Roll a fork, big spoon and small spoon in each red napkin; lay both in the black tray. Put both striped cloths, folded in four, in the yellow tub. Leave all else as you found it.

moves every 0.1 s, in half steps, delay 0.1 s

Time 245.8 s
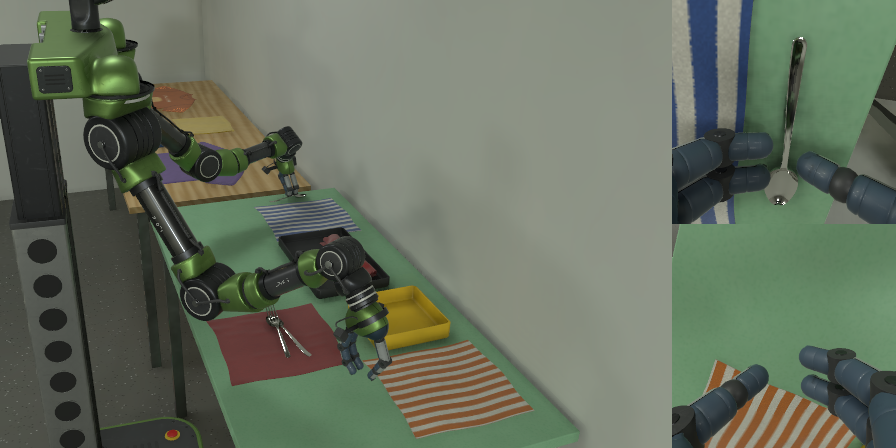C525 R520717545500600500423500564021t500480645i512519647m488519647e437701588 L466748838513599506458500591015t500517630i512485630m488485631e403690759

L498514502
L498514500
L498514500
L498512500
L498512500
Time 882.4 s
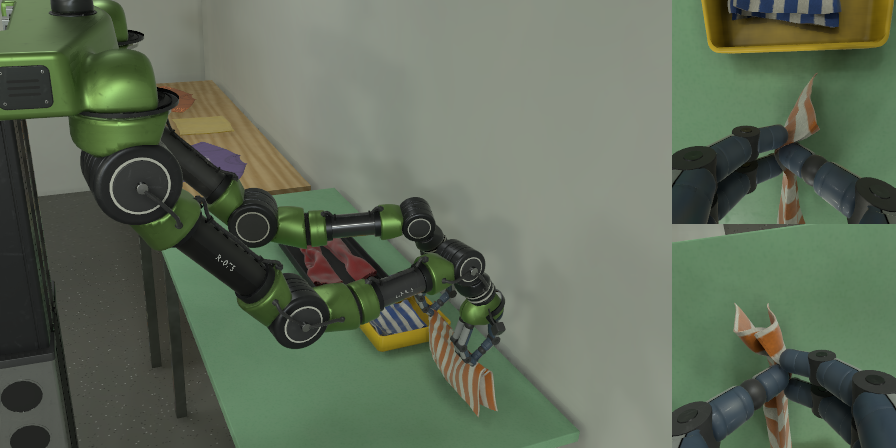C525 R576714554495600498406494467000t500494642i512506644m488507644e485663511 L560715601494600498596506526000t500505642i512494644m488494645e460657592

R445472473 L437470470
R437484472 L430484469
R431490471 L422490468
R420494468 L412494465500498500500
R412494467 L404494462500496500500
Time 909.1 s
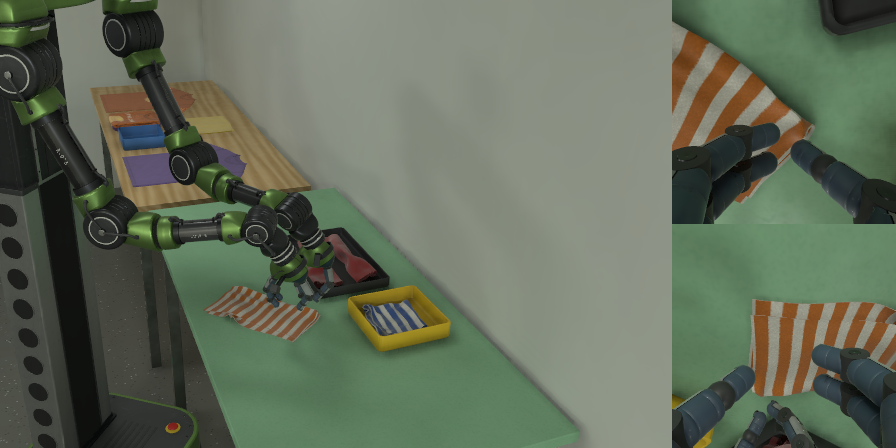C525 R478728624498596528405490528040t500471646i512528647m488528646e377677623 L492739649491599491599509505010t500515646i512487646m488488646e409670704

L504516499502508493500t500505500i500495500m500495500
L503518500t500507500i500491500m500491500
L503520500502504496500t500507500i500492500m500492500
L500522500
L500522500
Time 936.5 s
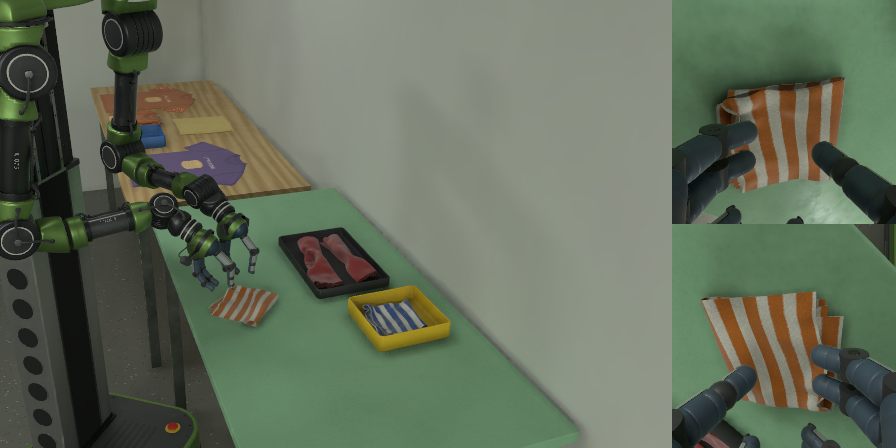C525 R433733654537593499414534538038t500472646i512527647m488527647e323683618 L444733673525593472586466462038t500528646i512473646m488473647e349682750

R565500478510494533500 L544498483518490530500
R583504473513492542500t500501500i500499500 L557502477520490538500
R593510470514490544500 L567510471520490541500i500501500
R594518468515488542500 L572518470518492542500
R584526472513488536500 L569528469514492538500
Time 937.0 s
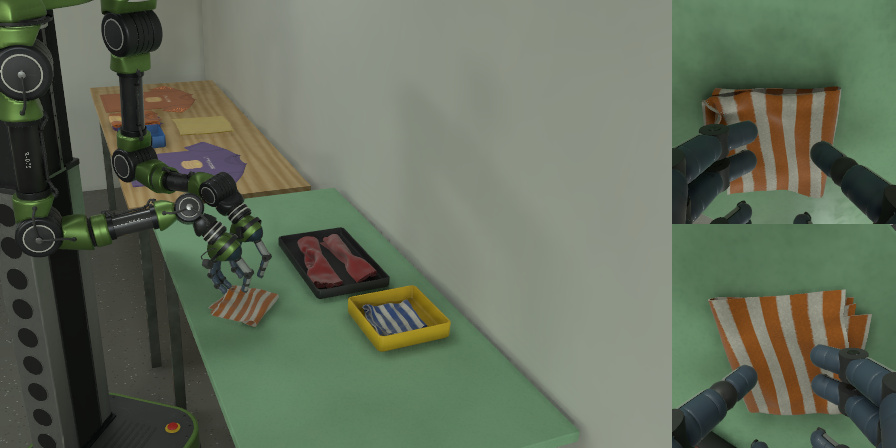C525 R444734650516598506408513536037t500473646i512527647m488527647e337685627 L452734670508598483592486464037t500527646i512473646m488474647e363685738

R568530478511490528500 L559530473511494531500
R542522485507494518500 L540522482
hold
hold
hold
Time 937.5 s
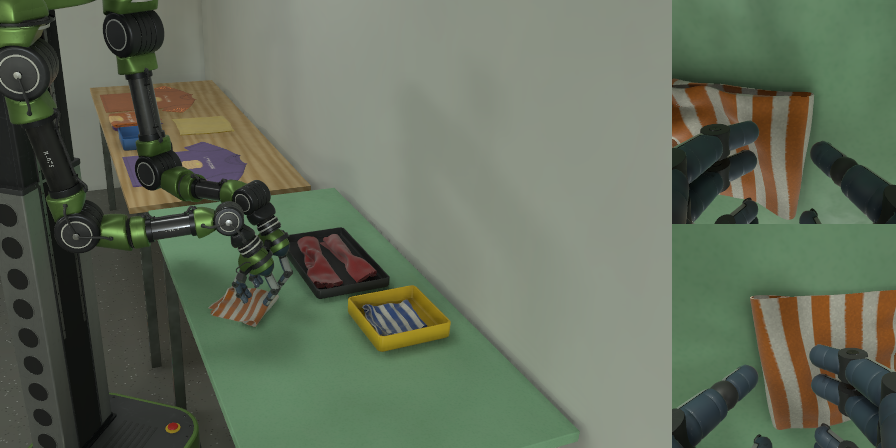C525 R457739646497599514405493531036t500473646i512526647m488526647e356684630 L463739665489599490594507468036t500527646i512474646m488474647e380684726

hold
hold
R500510500 L500510500501500502500t500499500m500501500
R500520500498500501500 L500520500
R498532501 L500532500i500501500
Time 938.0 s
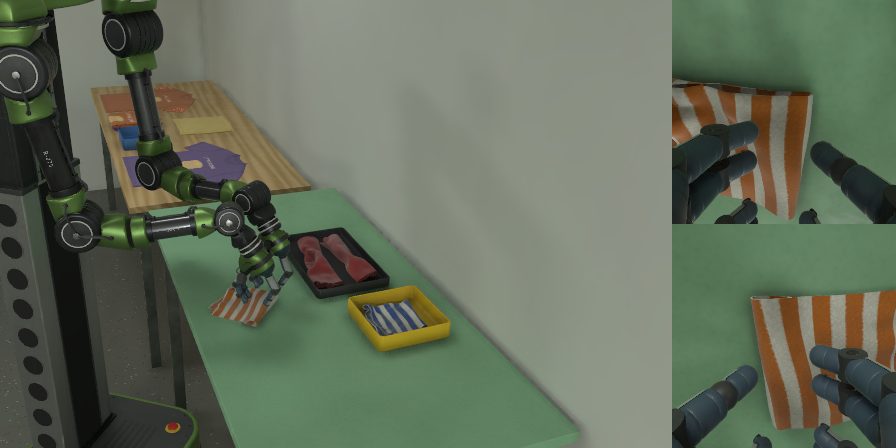C525 R457740646497599514405493531036t500473646i512526647m488526647e356683630 L463739665489599490594507468036t500527646i512474646m488474647e381684725

R498538501t500499500 L500540500503500500500
R498538501 L502540499
R498534501 L502536499
R500522500 L500524500
hold
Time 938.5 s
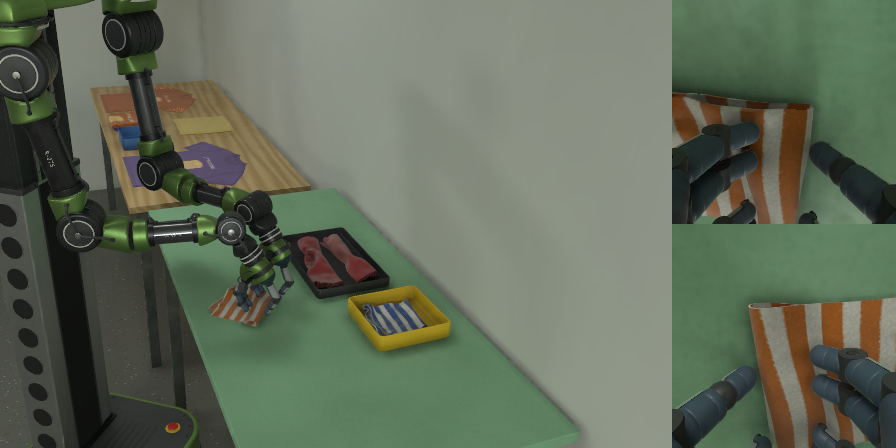C525 R457747646496599514405492531037t500472646i512526647m488526647e357683631 L463747665489599492594508468035t500527646i512475646m488475647e382684724

hold
R497500500
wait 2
L499498498
hold
L500498497
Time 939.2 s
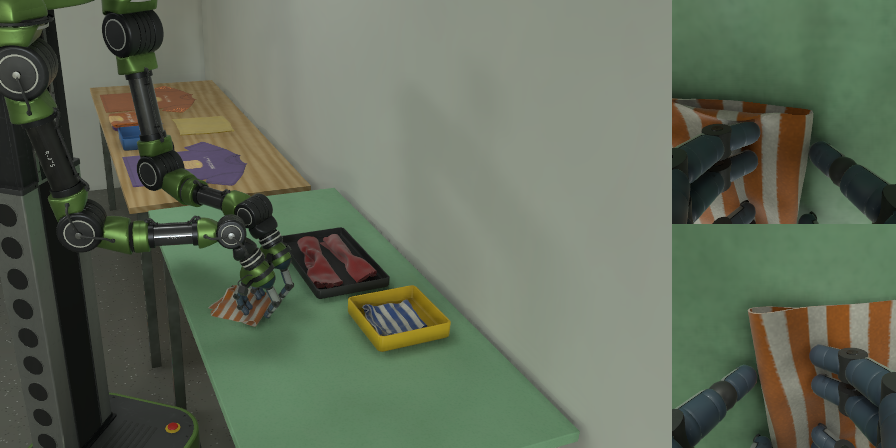C525 R457748646496599514405492531037t500472646i512526647m488526647e357683631 L463748665489599492594508468035t500527646i512475646m488475647e382684724

hold
hold
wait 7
R498500501 L497500500
R498504501 L497502500
R498506501
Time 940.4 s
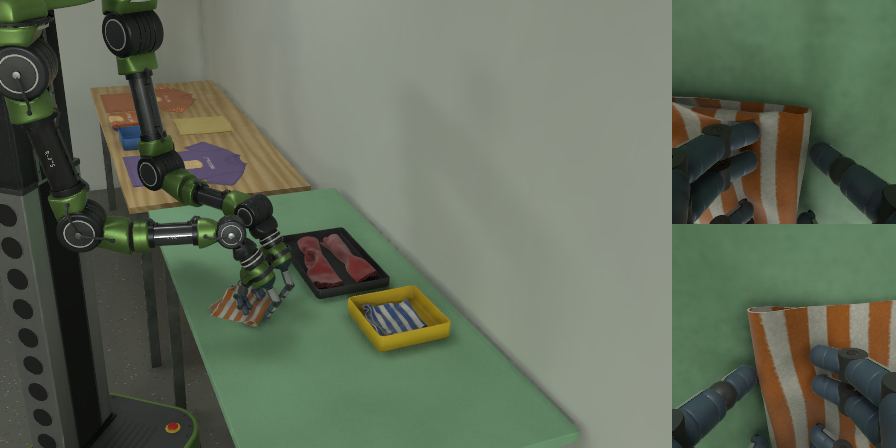C525 R457748646496599514405492531037t500472646i512526647m488526647e357683631 L464748664489599492594508468035t500527646i512475646m488475647e382684724

R498508501 L497504500
R497508503
hold
L497504500
R496506501t500502500i500498500m500498500 Lt500498500i500502500m500502500
Rt500505499i500496499m500496499 L496504501t500496499m500503499
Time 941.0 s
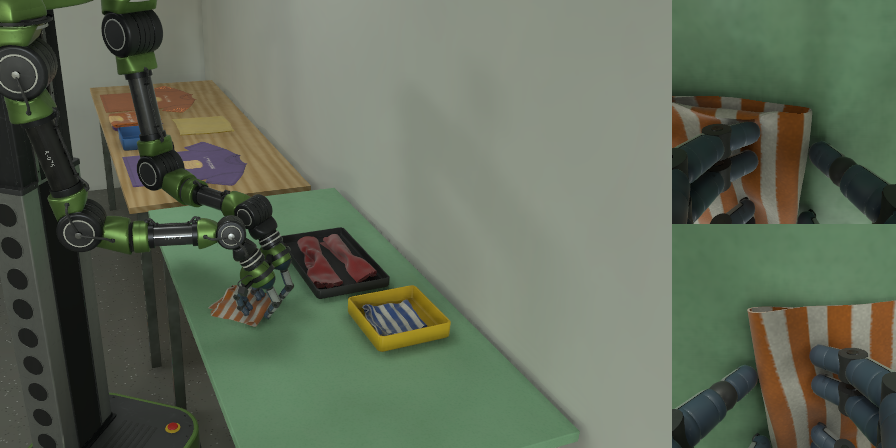C525 R457749646497599513405493531037t500473645i512526647m488526647e357683631 L463749664489599491594508468034t500526645i512475646m488475647e382684724

R494504502500500503500t500511497i500491498m500491498 L494504502500500503500t500490497i500507498m500507498
R491504502501500504500t500518494i500485496m500486496 L491504502501500504500t500484495i500512497m500512497
R491504502t500520492i500482495m500484495 L493502504501500504500t500479492i500518495m500517495
R491502502503500503500t500516494i500485496m500487496 L493500501501500504500t500483493i500515495m500514495
R491502502501500504500t500506499i500492499m500494499 L493500501501500504500t500490496i500511497m500510497
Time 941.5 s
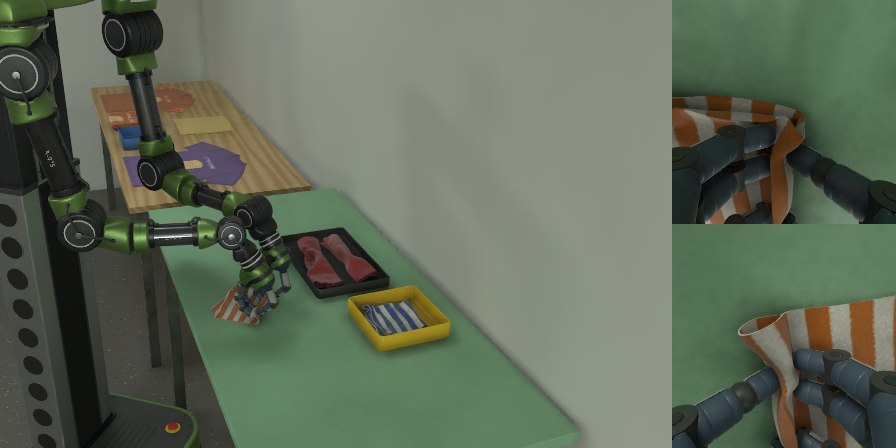C525 R456749646495599514405491531004t500491639i512514643m488511643e357683631 L463749665487599492594509468002t500507639i512489643m488489643e382684724

R491502502501500504500t500502501i500494499m500497500 L493500501501500504500t500495499i500506499m500506499
R491504502501500504500t500503501i500492499m500496500 L493502504501500504500t500497501i500504500m500504500
R490504504502500506500t500506499i500491498m500495499 L493502504502500506500
Rt500505499i500493498m500496499 L494504502t500497500i500503500
R491506502501500504500t500503500i500495499m500498500 Lt500499501i500500501m500502501
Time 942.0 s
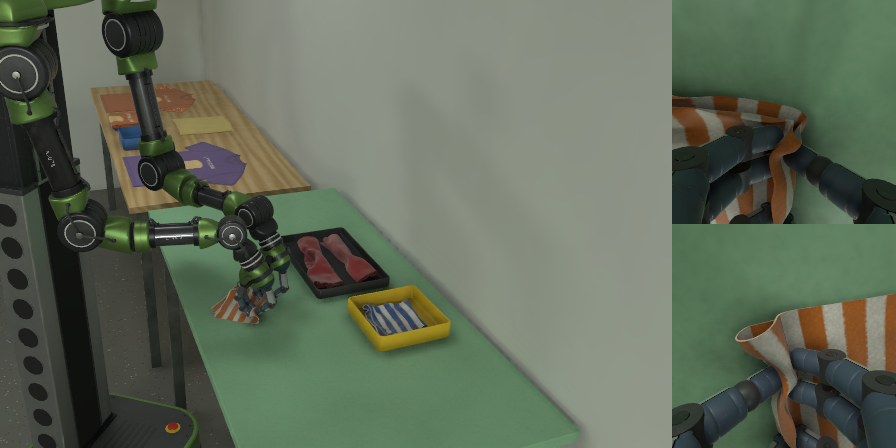C525 R455749647492599515406488531002t500491641i512512645m488509643e358683631 L461749665484598493594513468001t500508642i512491643m488490644e383683724

Rt500500501i500497499m500500501 L496504501t500501501i500499501m500500501
Rt500499501i500498500m500502501 Lt500502502i500498502
Rt500498501i500500501m500502501 Lt500502502i500497502m500499501
Rt500498501i500501501m500503501 Lt500503502
Rt500498501
Ri500503501m500502501 Li500497502
Rt500498502i500503502m500502501
Rt500497502
Rt500500501i500501501m500499500 L497504503501502502500t500504501i500496502m500499500
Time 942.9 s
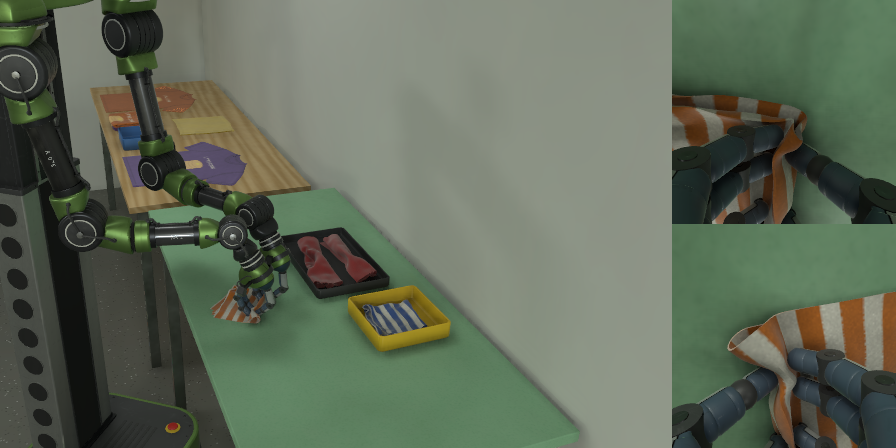C525 R455749647491598515406487531007t500488644i512511645m488513646e358683631 L461749665484598493594514468002t500509644i512491644m488488646e383683723

R494504500500498503500t500501500i500499501m500498500 Lt500505502
R494504500501498504500t500504499i500497500m500495499 L496504501501502504500t500504502m500499501
Rt500509496i500493498m500492497 L494502502501500504500
R493506501501500504500t500515493i500489496m500488495 Lt500501501i500498501m500501500
Rt500516492i500487495m500488495 L494504502501500504500t500494498i500504499m500507497
R493504501t500516492i500486494m500489495 L494504502t500486493i500511496m500513494
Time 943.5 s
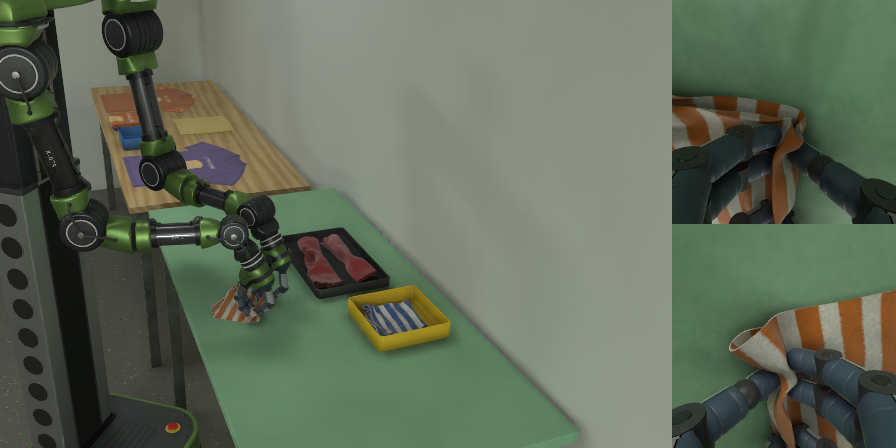C525 R454749647489598516406485530001t500491643i512510645m488507644e359683631 L461749665482598494593515467005t500511644i512490645m488487647e384683723

R491504502501500502500t500516492i500486494m500489495 L494502502t500481490i500515494m500516493
L494502502
hold
Ri500486494
R494506500
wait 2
R493492501 L494490502499500498500
R491478502 L493476504
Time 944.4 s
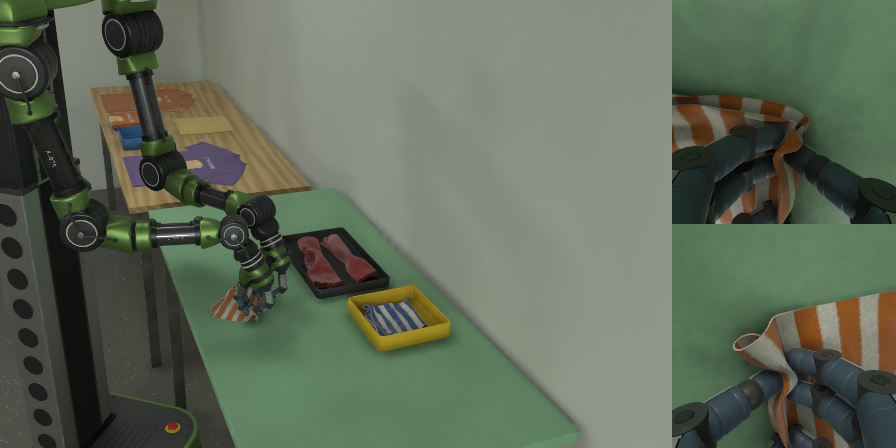C525 R454749647489598516406484530000t500493642i512509645m488506644e359683631 L460749665480598495593517467000t500508643i512492645m488492645e384683723

R490464504499500498500 L490462504499500496500
R491452502499500496500t500513494i500487495m500491496 L491452502499500496500i500513494
R493444501t500507497i500492497m500495498 L493444501498500494500
R494438500499500496500t500503499i500495498m500497499 L494436500498500494500
R497430500499500496500 L494430500498498494500
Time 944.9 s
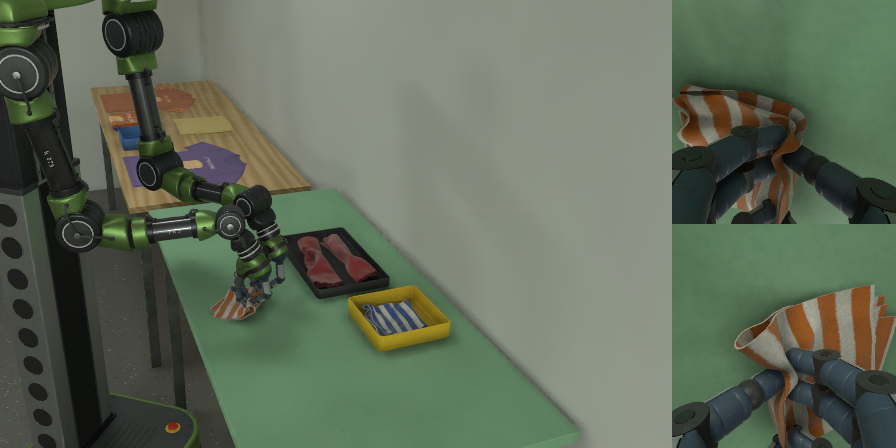C525 R453742648490598516406485530000t500493642i512509645m488507645e356683631 L459741665483598493593514467000t500507643i512493645m488492645e382684725

R497426500498500494500 L493426498498498494500m500513494
R499420498498498494500 L493420498
R499416498 L495416497498500494500
R499416498499498496500 L496416498498498494500
R500418497499498496500 L497418497
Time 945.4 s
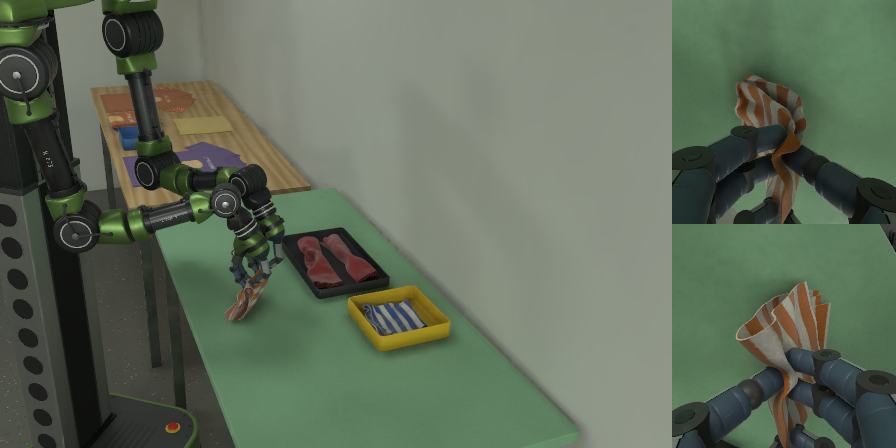C525 R453727648493599515405489530000t500493642i512509645m488507645e355684630 L458726665487599492594510468000t500507643i512493645m488492645e380684725

R500422494499498496500 L497422497499498496500
R500428494499498496500 L498428494499498496500
R501434492499498496500 L498434494
R502442493497498497500 L498442494
R502446493497498497500 L499446496499498498500
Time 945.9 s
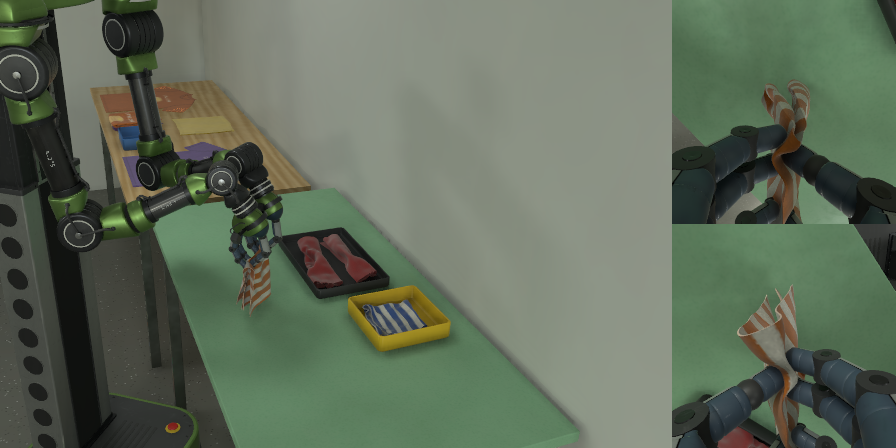C525 R453712646497599514404493528000t500493642i512509645m488507645e357683631 L458712664490599490595506469000t500507643i512493645m488492645e381684724

R502454493 L499454496
R500468494499498498500 L500466497
R499482498
R497492500
hold
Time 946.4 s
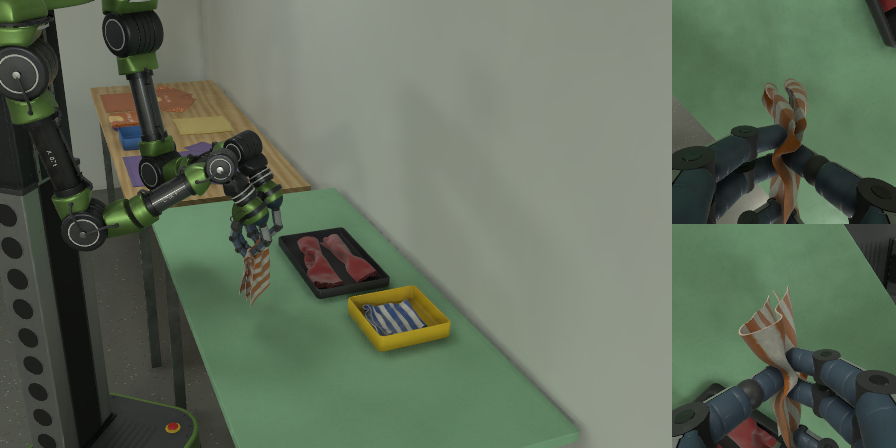C525 R454705645498599513404494527000t500493642i512509645m488507645e360683631 L459705663491599490595506470000t500507643i512493645m488492645e384683722

hold
hold
hold
hold
L497500503
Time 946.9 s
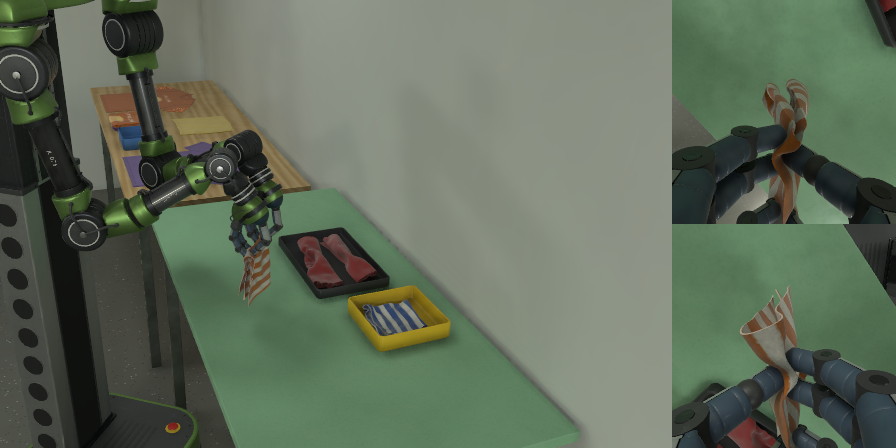C525 R454705645497599513404494527000t500493642i512509645m488507645e360683631 L459705663491599490595506470000t500507643i512493644m488492645e384683722

hold
hold
hold
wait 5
B503496504
B509487512
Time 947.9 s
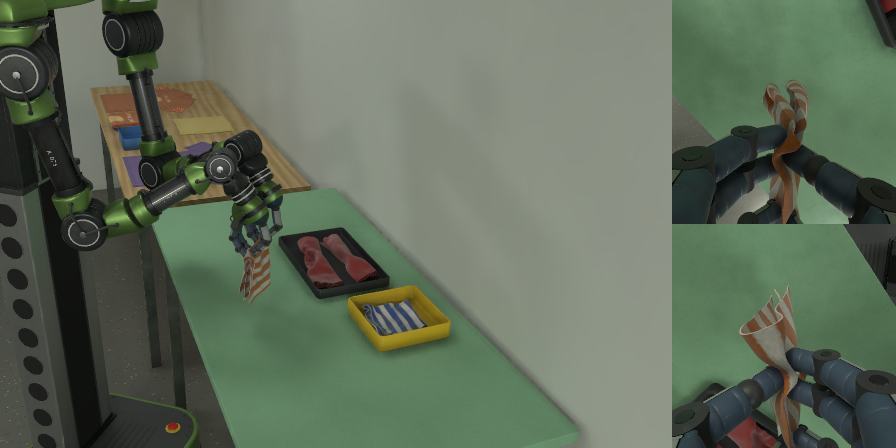C525 R454705645497599513404494527000t500493642i512509645m488507645e360683631 L459705664491599490595506470000t500507643i512493644m488492645e384683722

B518475523
L502500493502500499500 B525465532
B532457540
B536451545
B539448549
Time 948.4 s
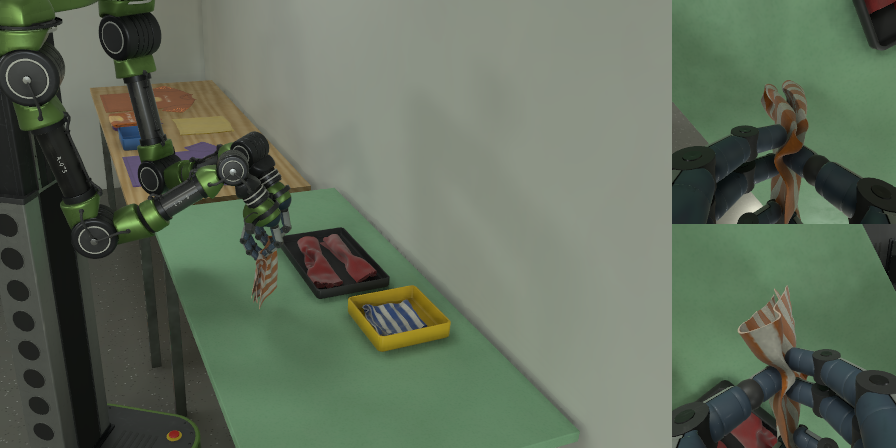C525 R462705641496599512402494519000t500493642i512509645m488507645e370683618 L466705660492599489597505478000t500507643i512493644m488492645e386683711

L499500503 B539448550
B538450548
B534454543
B529461537
B522470529
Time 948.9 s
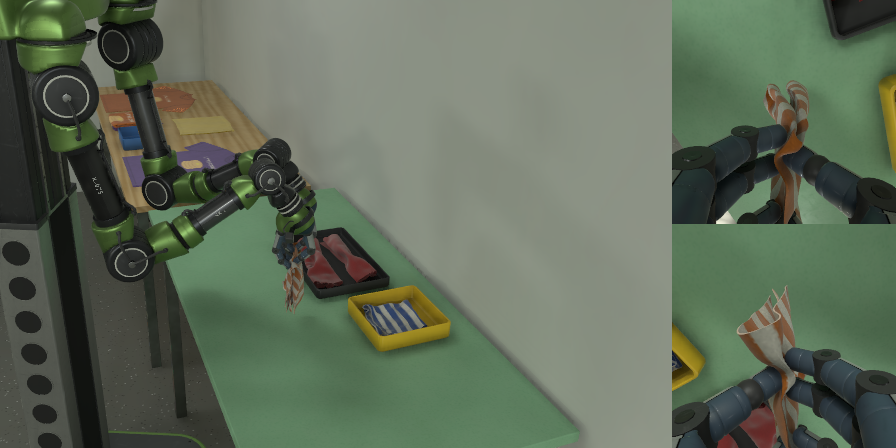C525 R482705633494599512400494502000t500493642i512509645m488507645e394683595 L482705652494599488600505495000t500507643i512493644m488492645e394683690

B514480518
B506490508
B503492507
B505484514
B510470525
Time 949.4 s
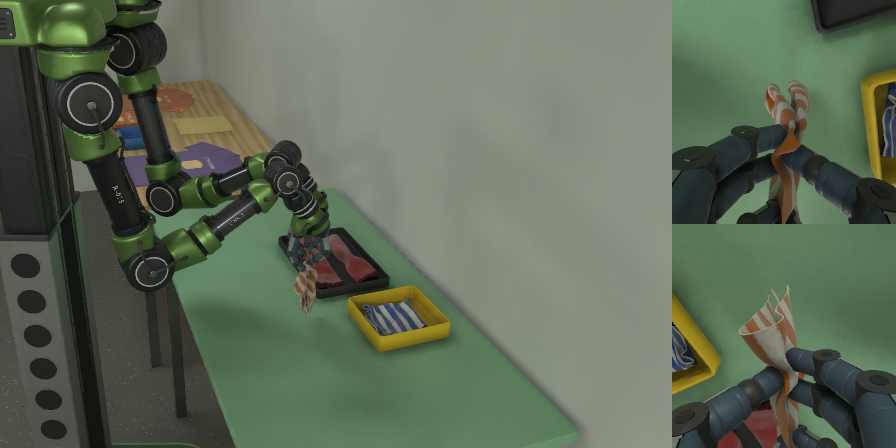C525 R489705631493599511400494495000t500493642i512509645m488507645e404683588 L488705650495599488600505501000t500507643i512493644m488492645e397683682

B514457534
B517447541
B520441546
R499500496502500499500 B522438549
B522438550
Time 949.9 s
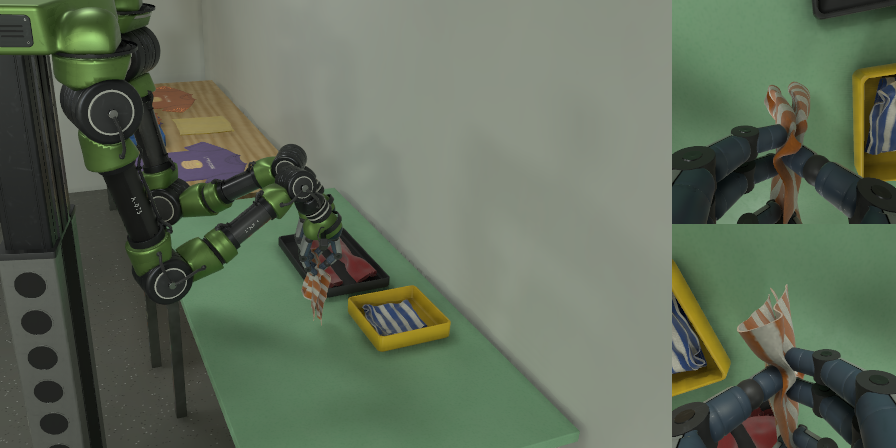C525 R497705625492599510402494483000t500493642i512509645m488507645e418683572 L494705643496599488599505514000t500507643i512493644m488492645e401683664

R496498507 B520441548
B518447543
B515456536
B511466527
B507478517
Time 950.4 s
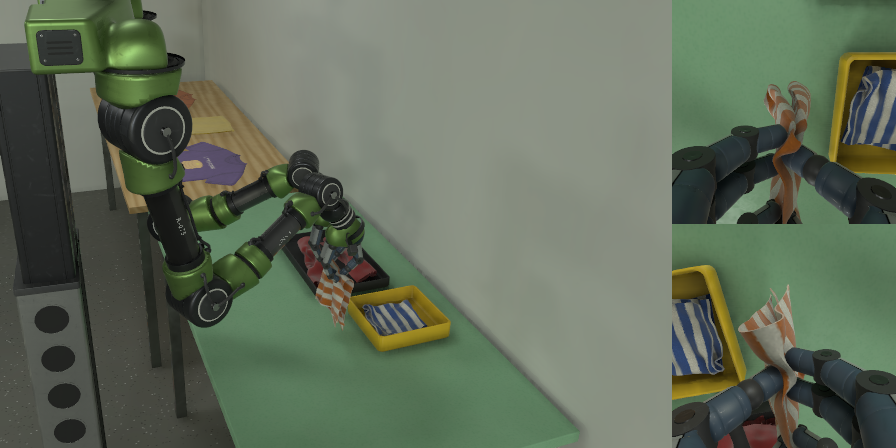C525 R509705619491599510406494467000t500493642i512509645m488507645e439683554 L503705637498599487595505529000t500507643i512493644m488492645e407683642

hold
hold
hold
hold
hold
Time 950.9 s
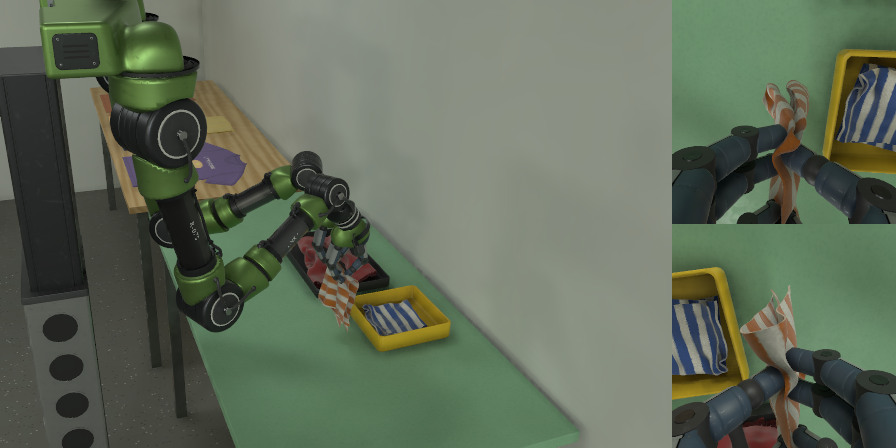C525 R511705619491599509407494465000t500493642i512509645m488507645e444683551 L504705636499599487595505532000t500507643i512493644m488492645e408683638

hold
hold
hold
hold
hold
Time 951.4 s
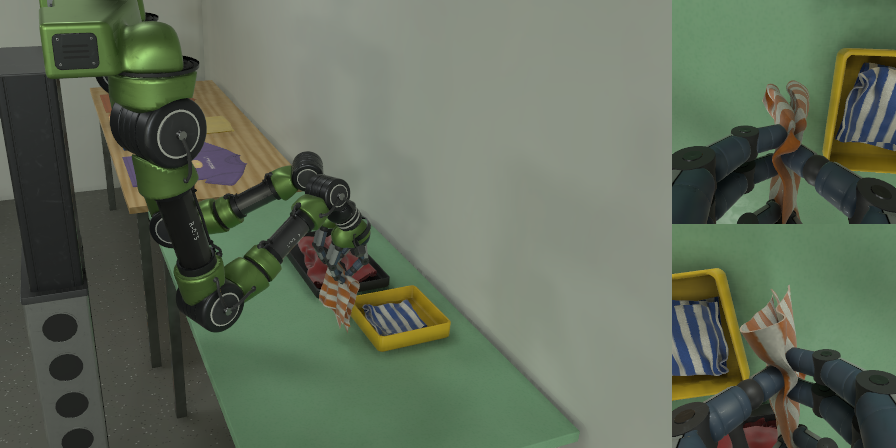C525 R511705618490599509407494465000t500493642i512509645m488507645e444683551 L504705636499599487595505532000t500507643i512493644m488492645e409683638

hold
R498502498 L498502498
R500514498e502514502 L500514498e502514500
R500528498e502530502 L500528498e502530500
R498538498e502540502 L498538500e504540500
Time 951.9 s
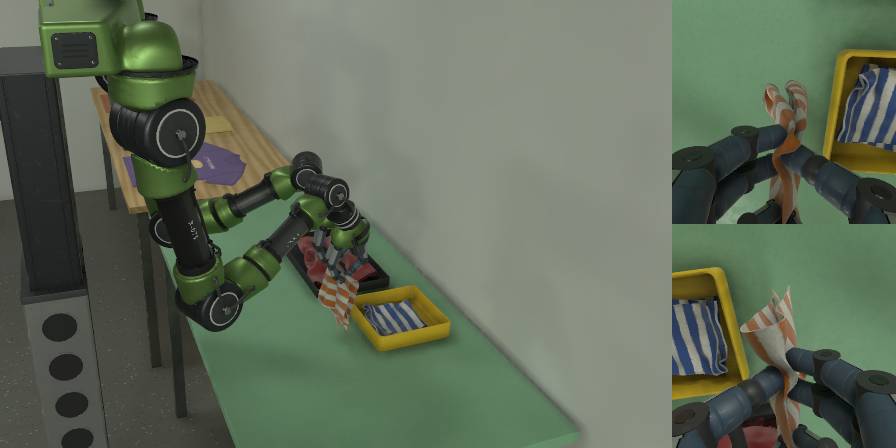C525 R511705618491599509407494465000t500493642i512509645m488507645e444683550 L504705636499599487595505532000t500507643i512493644m488492645e409683638

R498532500e502536502 L498530500e504536500
hold
hold
R498500498
hold
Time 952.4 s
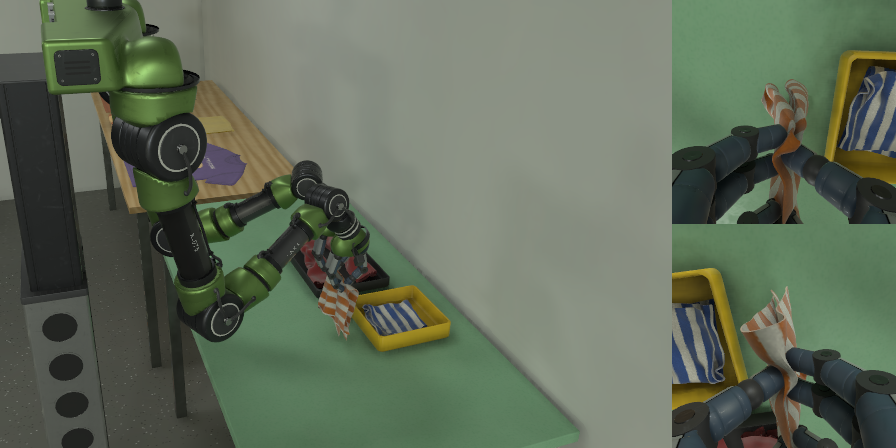C525 R511711618491599509407494465000t500493642i512509645m488507645e444689551 L504711636499599487595505532000t500507643i512493644m488492645e409689638

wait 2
L498500500
R502502500 L502502502
R508506503 L508508503
R517512509 L517514507
R523516510 L523518510
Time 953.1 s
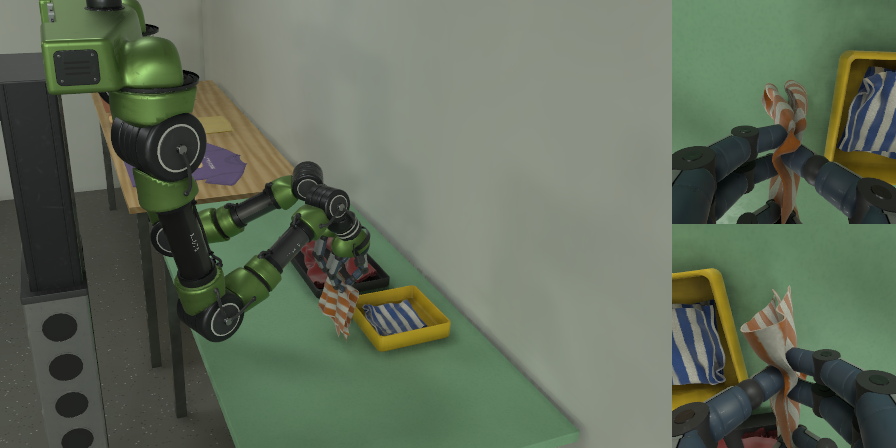C525 R512712619490599509407494465000t500493642i512509645m488507645e444689551 L505711636499599487595505532000t500507643i512493644m488492645e409689638

R527518514 L527520512
R531518514 L531520514
R533520515 L533522515
R535522515 L535524515
R537524517 L539524517
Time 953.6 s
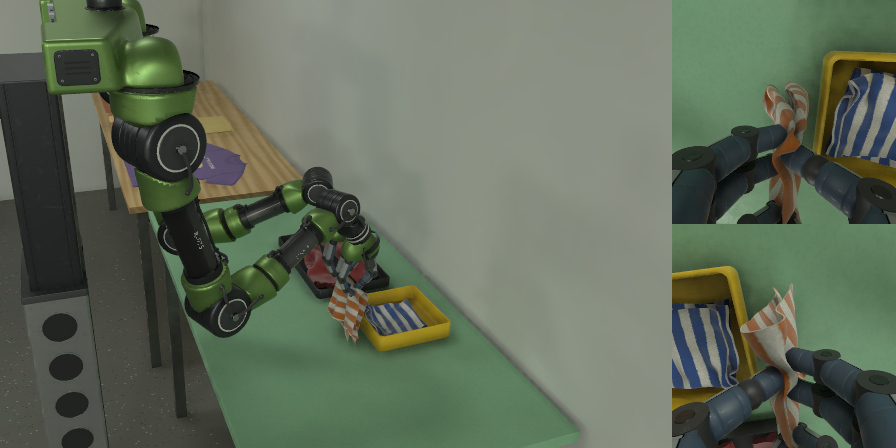C525 R518716621490599509407494465000t500493642i512509645m488507645e447688553 L511716639499599487595506532000t500506643i512493644m488492645e413688639

R542526519 L543526517500500500500
R546528519 L548528518
R552528520500500500500 L550528520
R554530520500500502500 L554530522500500502500
R556530522t500505499i500494498 L554530522
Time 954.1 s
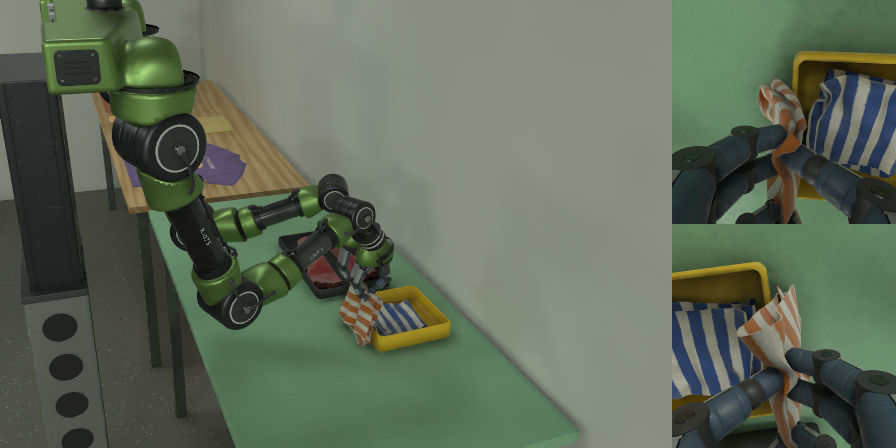C525 R527721625490599509407494465000t500493642i512509645m488507645e453686557 L520721642498599487595506532000t500506643i512493644m488492645e420686640

R556532522500500502500 L556532522498500502500
R558532522t500508497i500492497m500494498 L556532522
R556532522t500510495i500489496m500491497 L556532522
R556532522500500500500t500512494i500487495m500489496 L556532522500500500500
R554532520500500502500t500514492i500486493m500488494 L554532522500500502500
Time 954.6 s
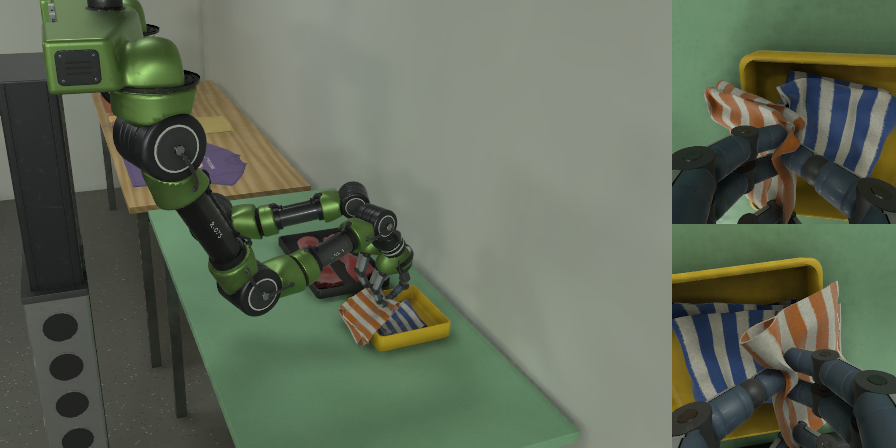C525 R538728630488599509407492465000t500494643i512508646m488507645e461681563 L532728647496599486594508532000t500506643i512493644m488492645e430682642

R552532518t500517491i500484493m500486493 L552530520
R550530518500500502500 L550530518500500502500
R545528517 L546528519
R541526517498500502500 L541526517
R539524515 L539524517500500500500
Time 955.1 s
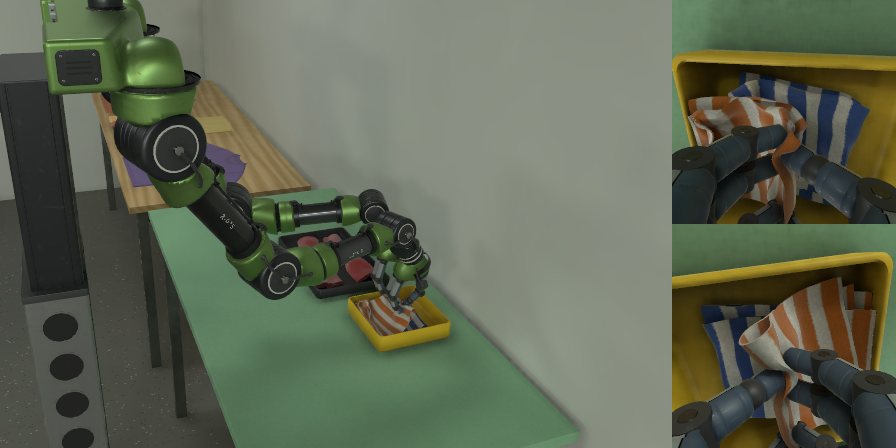C525 R549734633486599508407490464000t500494643i512508646m488506645e471675568 L542735651494599486594510532000t500506643i512493644m488492645e441676644

R535520515t500515492i500486493m500488494 L535522515
R533518513t500517491i500484492m500487493 L533520513
R531518512t500515492i500485493m500487494 L531518512
R529516510t500510496i500490496m500492497 L529516510
R525514508t500505498i500494497m500496498 L525512510
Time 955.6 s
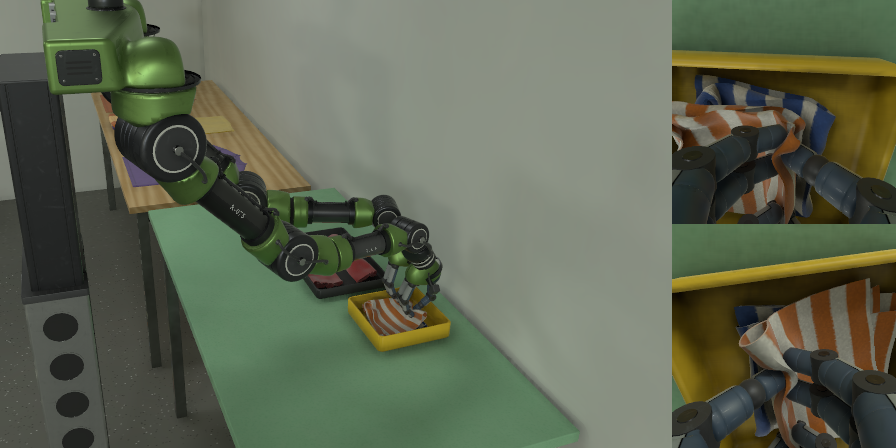C525 R556739636485599507407489465000t500494643i512508646m488506645e479667574 L550739654494599485594510532000t500506643i512493644m488492645e450669646

hold
R506502502i500493497m500495498 L506502504
hold
hold
hold
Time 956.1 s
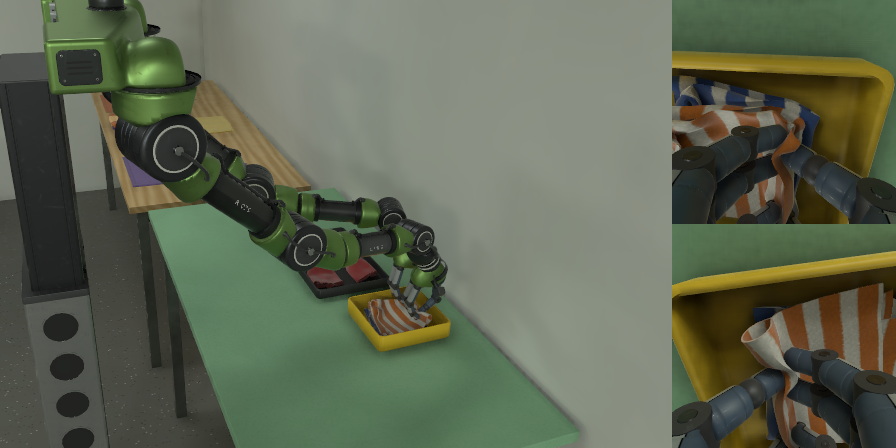C525 R559741637486599507407489465000t500493643i512508646m488507645e483663576 L553741655494599485594510532000t500506643i512493644m488492645e455665647

hold
L498498498
hold
R496496498 L498496496
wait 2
L496498498
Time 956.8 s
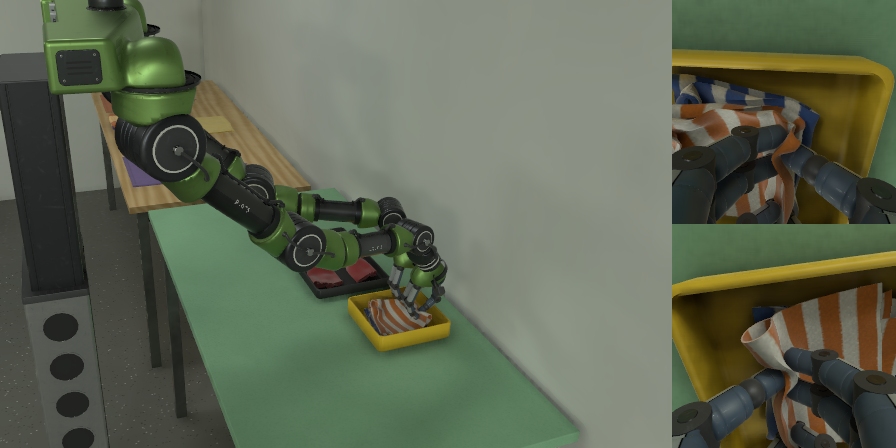C525 R559740637486599507407489465000t500493643i512508646m488507645e483663576 L553741654494599486594510532000t500506643i512493644m488492645e455665646

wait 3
R500502500 L498502500
R502506500 L500506502
R504510500 L502510502498500500500
R504512500 L504510504
L502508502
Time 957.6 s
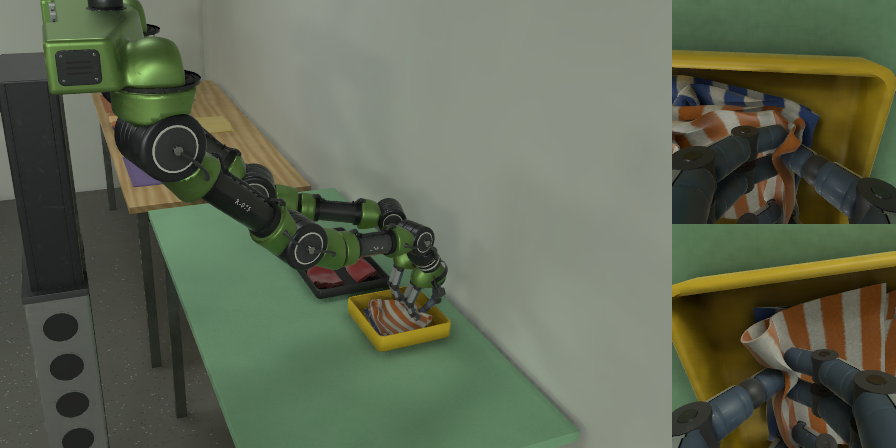C525 R559741637486599507407489465000t500493643i512508646m488507645e484662577 L553742655494599485594510532000t500506643i512493644m488492645e455664647

hold
R498500498502502498500
hold
R496498498
R498496498500500500500
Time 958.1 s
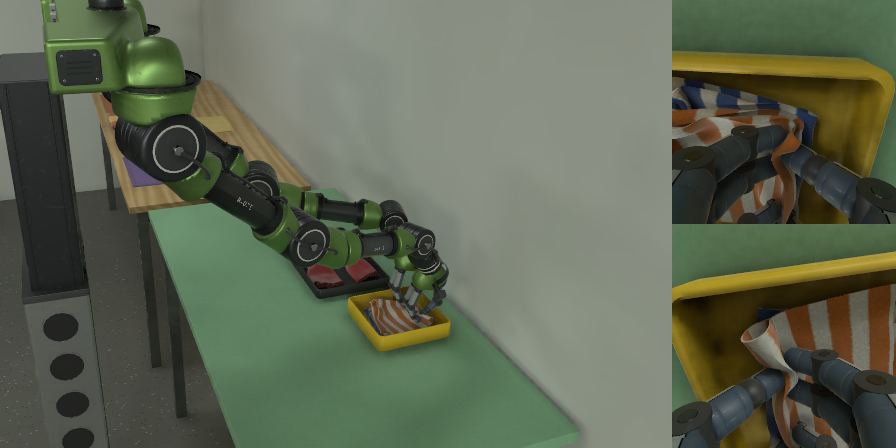C525 R560743637486599508407490465000t500493643i512508646m488507645e484661577 L554743655494599485594511532000t500506643i512493644m488492645e457663647

hold
hold
R496498498
Rt500505498i500494498m500496498 Lt500486493i500511495m500512495
R498498500t500501500i500498499m500500499 Lt500494497i500504498m500505498
Rt500495502i500502500m500504501 L498498500t500504502i500497501m500498501
